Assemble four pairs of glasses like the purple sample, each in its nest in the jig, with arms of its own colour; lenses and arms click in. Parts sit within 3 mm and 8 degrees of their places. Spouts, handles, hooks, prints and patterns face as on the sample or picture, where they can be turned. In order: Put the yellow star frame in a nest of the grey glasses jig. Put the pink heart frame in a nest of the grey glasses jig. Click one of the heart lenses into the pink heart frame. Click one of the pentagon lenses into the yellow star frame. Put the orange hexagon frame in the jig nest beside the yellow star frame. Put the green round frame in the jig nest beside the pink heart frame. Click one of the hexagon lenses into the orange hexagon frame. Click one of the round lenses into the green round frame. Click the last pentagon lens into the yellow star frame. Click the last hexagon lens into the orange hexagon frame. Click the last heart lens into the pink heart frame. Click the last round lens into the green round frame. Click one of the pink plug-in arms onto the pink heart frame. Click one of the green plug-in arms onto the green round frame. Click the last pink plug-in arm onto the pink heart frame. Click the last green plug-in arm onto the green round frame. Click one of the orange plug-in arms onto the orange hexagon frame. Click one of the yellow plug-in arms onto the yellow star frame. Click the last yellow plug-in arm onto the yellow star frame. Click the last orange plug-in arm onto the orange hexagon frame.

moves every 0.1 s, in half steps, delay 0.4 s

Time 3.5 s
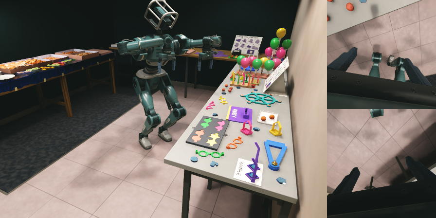C524 R503607659500600500584500554110e430564643 L579613688500600501416500446110e611568754

hold
L512502504
L532504511
L559506520
L581508525
L596510530
L601512534
L601512534e510504550
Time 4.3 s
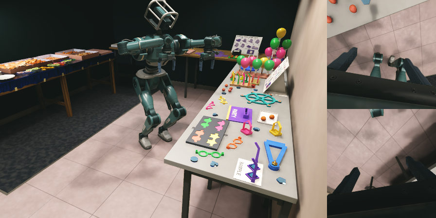C524 R503607658500600500584500554110e430564643 L585614690500600501416500446110e613569759

L600510532
L592508528
L582510527
L565508521
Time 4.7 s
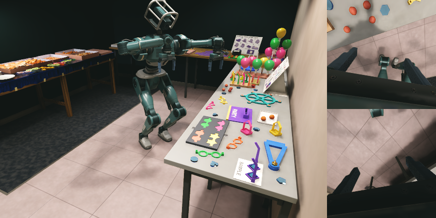C524 R503607659500600500584500554110e430564643 L606616697499600501416500446110e615571771

L548504517
L530502510
hold
hold
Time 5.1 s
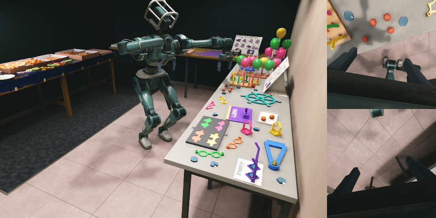C524 R503607659500600500584500554110e430564643 L624618703499600501416500446110e616573777

L500500500
hold
hold
B505497503
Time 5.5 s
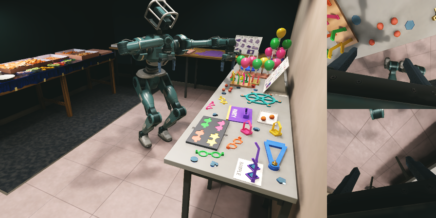C524 R503607659500600500584500554110e430564643 L627618704500600501416500446110e616573778

B514493507
B524488513
B533483517
B541479521
B548476525
B554473528
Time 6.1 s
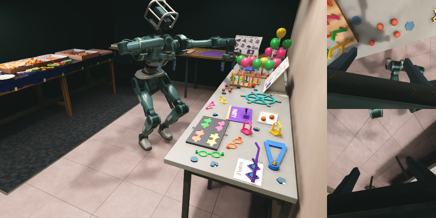C524 R505607655500600500583500556110e433564636 L629618703500600501417500444110e616573774

B557471530
B560470532
B561471532
B561471532
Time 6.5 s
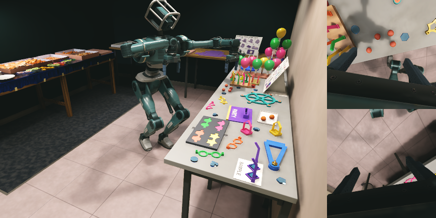C524 R514607636500600500579500561110e445564611 L635618692500600501421500439110e618573762

B559471530
B555472529
B550475526
B543479523
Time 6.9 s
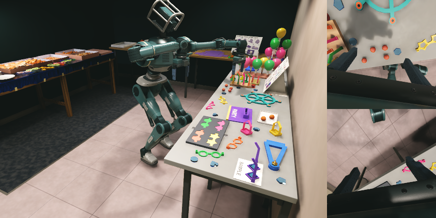C524 R530607611500600500573500568110e463564579 L644618678500600501427500432110e621573746

B536482519
B527486514
B518490510
B509495505
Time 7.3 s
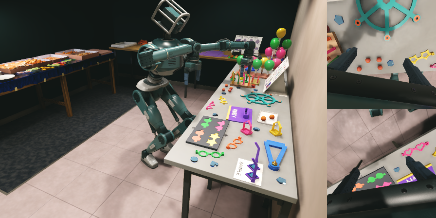C524 R545607590500600500567500574110e481564554 L654618666500600501433500426110e625573732

hold
hold
hold
hold
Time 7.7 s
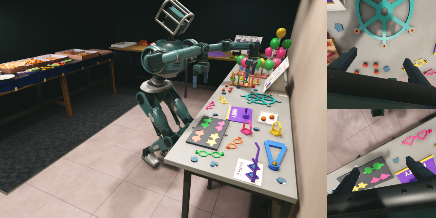C524 R553607580500600500564500577110e488564544 L659619661499600501436500423110e627573727

R515510512
R532522525500498500500
R552536538500492500500
R564544550500484500460
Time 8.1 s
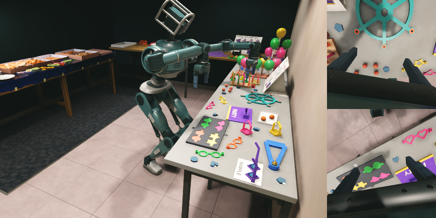C524 R553607580500600500564500577110e488564544 L659618661499600501436500423110e627573727

R572550556500476500460
R576550559499468498460
R573550558499466498460e586518536
R573550558500466500460e582520541
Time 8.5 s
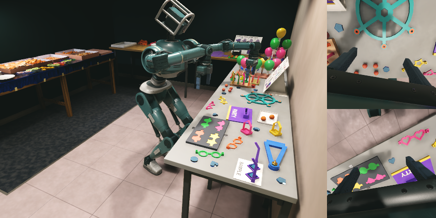C524 R561612587500600500561500579110e501566547 L659618661500600501436500423110e627573727

R576552559500464500460e582520548
R576552559499464498460e578524553
R576552559499464498464
R575552557499466498500
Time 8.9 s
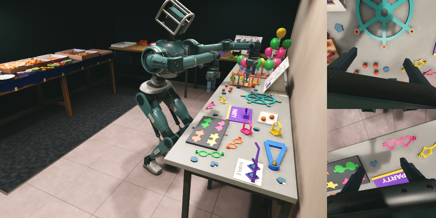C524 R579625601499600500539501592072e520570555 L659618661500600501436500423110e627573727

R567550551499472498500
R558544544499480498500
R547538534502490499500
R536530525502496499500
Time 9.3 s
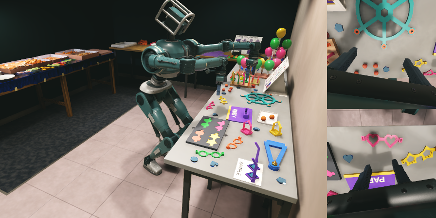C524 R593634613499600499517501599040e536576568 L659618661500600501436500423110e627573727

R520516513
R506504506499500498500
R500500500
hold
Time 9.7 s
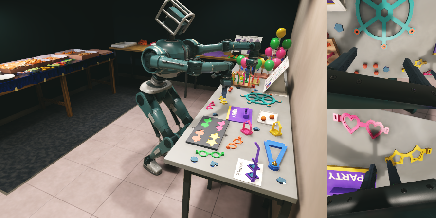C524 R604643622499600500504500600027e544581579 L659618661500600501436500423110e627573727

R500502500
R499512503
R498524504503500501500
R498534504
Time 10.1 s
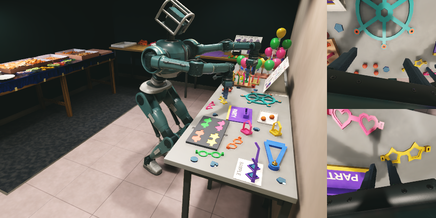C524 R606645623500600499504501600027e545582580 L659618661499600501436500423110e627573727

R500536500
R501532502
R501524502
R500514500
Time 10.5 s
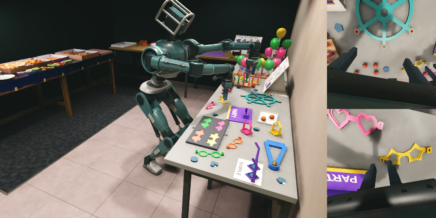C524 R605648624500600501504499600027e545584580 L659618661499600501436500423110e627573727

R500508500
hold
hold
R500500500500500500474
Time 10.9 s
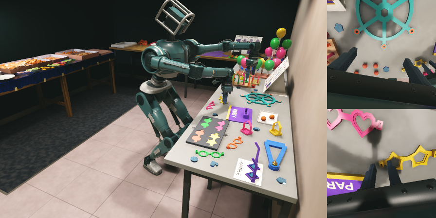C524 R606654624500600501504499600027e545587581 L659618661499600501436500423110e627573727

hold
hold
hold
hold
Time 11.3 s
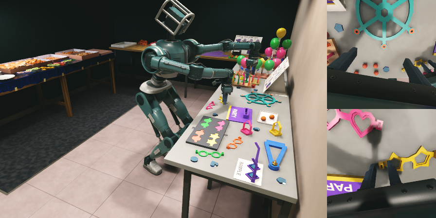C524 R606655624500600501504499600023e545587581 L659618661499600501436500423110e627573727

hold
hold
hold
R499478498
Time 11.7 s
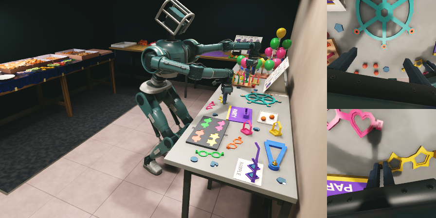C524 R606655624500600501504499600009e545587581 L659618661499600501436500423110e627573727

R497452495500502500500
R485432476500508500500
R470426455500520500500
R459438434500546500500
R452456426501572502500
R450474423501586502500
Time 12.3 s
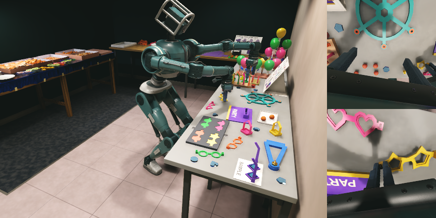C524 R604646622500600500507500600009e543583578 L659618661499600501436500423110e627573727

R454484425500590500500
R455492427500590500500
R452496426500592500500
R455498427501590502500
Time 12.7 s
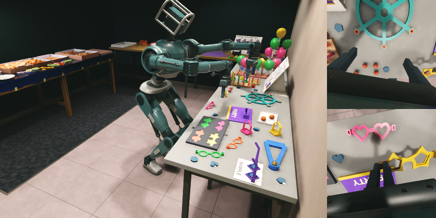C524 R595636606500600500551500586009e532577564 L659618661499600501436500423110e627573727

R455500424501592502500
R458500425500592500500
R460500424500590500500
R465500421500590500500e443494476
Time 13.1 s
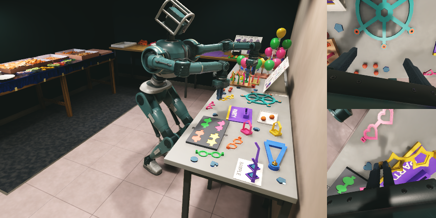C524 R586635590500600500593500536009e519576554 L659618661499600501436500423110e627573727

R468502418500590500500e452490483
R476502416500592500500e461498486
R483502416500590500500e470506490
R487506414498592501500e480502494
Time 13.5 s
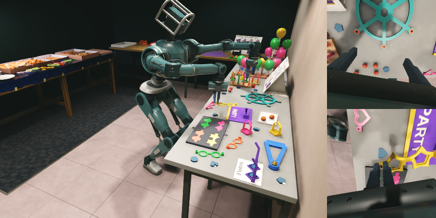C524 R578635574500600500596500470009e507576548 L659618661499600501436500423110e627573727

R487514414498590501500e481504495
R490516415499590498500
R489518413499592498500
R489524413500590500500
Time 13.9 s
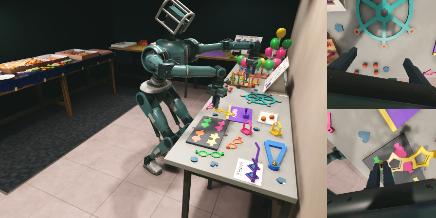C524 R574636556500600500555500417009e499576545 L659618661499600501436500423110e627573727

R489526413500584500500
R488526416500566500500
R488524420498544501500
R492522434498522501500
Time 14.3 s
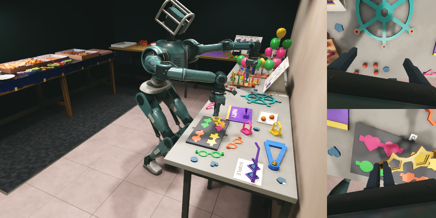C524 R572640537500600501491501400009e497578545 L659618661500600501436500423110e627573727

R494518452
R497508476
R499502491
hold
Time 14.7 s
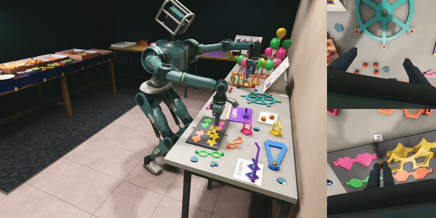C524 R570645520500600501457501410009e500581545 L659618661500600501436500423110e627573727

hold
R501512502
R501522502
R501526502
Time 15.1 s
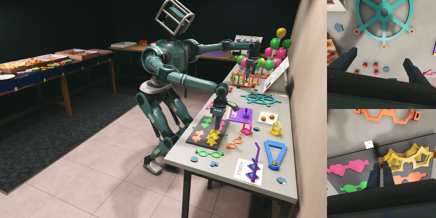C524 R570646517500600501457501410009e501582546 L659618661499600501436500423110e627573727

R501522502
R501516502
R500510500
R502508499
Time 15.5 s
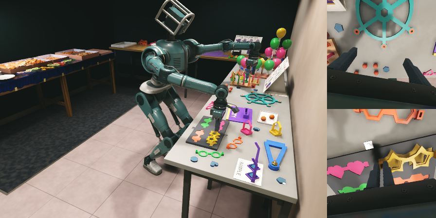C524 R570650517500600501457501410009e501583546 L659618661499600501436500423110e627573727

R502506499
R500504500
hold
hold
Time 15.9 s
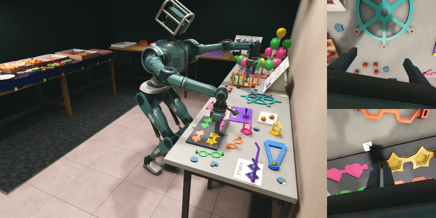C524 R570653518500600501457501410009e502585546 L659618661499600501436500423110e627573727

R500504500500500500511
hold
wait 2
R500488500
R499466503
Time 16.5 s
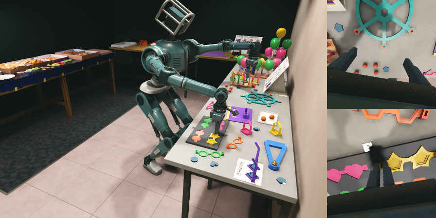C524 R570653518500600501457501410016e502585546 L659618661499600501436500423110e627573727

R503448520500496500500
R508438547500488500500
R514444572500470500500
R514458588500444500500e489472497
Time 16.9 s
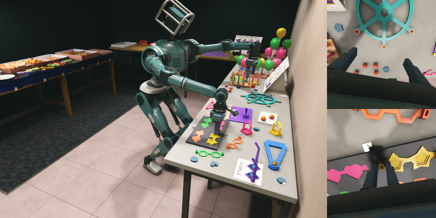C524 R570650518500600501457501410020e501584546 L659618661499600501436500423110e627573727

R516476594500424500506
R515486592501416502500
R516494591503414501500
R516498591502414499500
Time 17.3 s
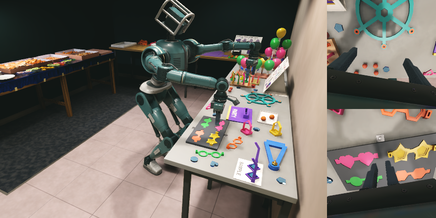C524 R572639532500600500479500402020e498578545 L659618661499600501436500423110e627573727

R516500591500414500500
R516500591500414500500
R516500591501412502500
R515500592503412501500e536492513
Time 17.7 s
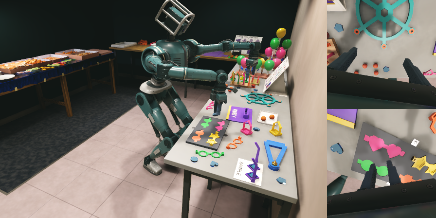C524 R575637549500600500534500406026e500576545 L659618661499600501436500423110e627573727

R516500591502412499500e540494515
R516502591500414500500
R513504590500414500500
R515508589500414500500
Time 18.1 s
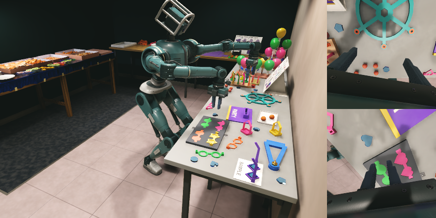C524 R578637571500600500588500453026e506576547 L659618661499600501436500423110e627574727

R516510591500412500500
R515510589501414502500
R513512590501414502500
R515516592500414500500
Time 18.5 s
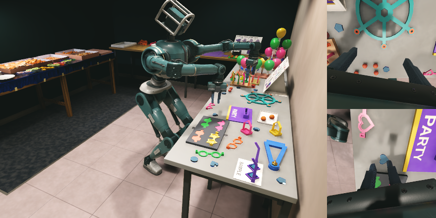C524 R580637588500600500600500507026e516576552 L659618661499600501436500423110e627574727

R516518591502426499500
R516520587502448499500
R513518574500470500500
R509514560500488500500
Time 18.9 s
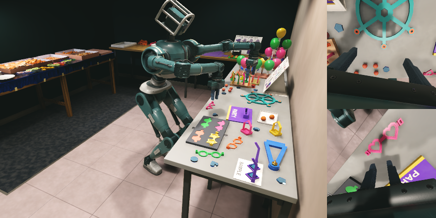C524 R583640607499600500575500566026e527578560 L659618661500600501436500423110e627574727

R505508539
R503504517
R502500503500500500500
hold
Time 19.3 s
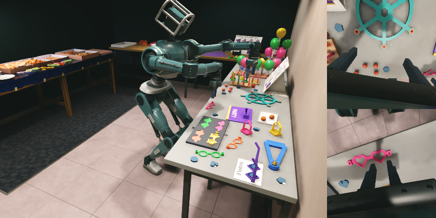C524 R585644626499600500548500588026e537581569 L659618661499600501436500423110e627574727

hold
R501512497
R500526496
R498536497
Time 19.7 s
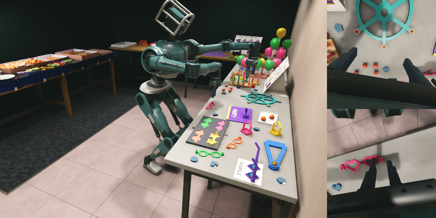C524 R586645628499600500548500588026e538581570 L659618661499600501436500423110e627574727

R499538498
R500532500
R500524500
R500516500
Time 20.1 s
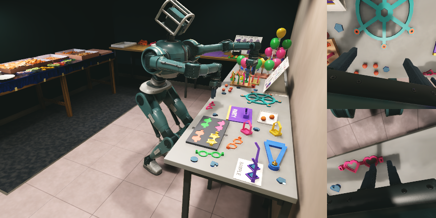C524 R586648628499600500548500588026e538584570 L659618661499600501436500423110e627574727

R500508500
hold
hold
R500500500500500500474
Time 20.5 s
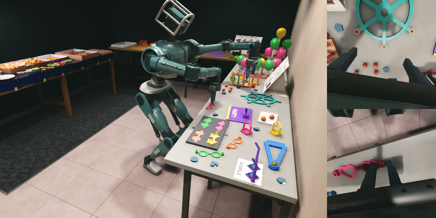C524 R586654628499600500548500588026e538587571 L659618661499600501436500423110e627574727

hold
hold
hold
hold
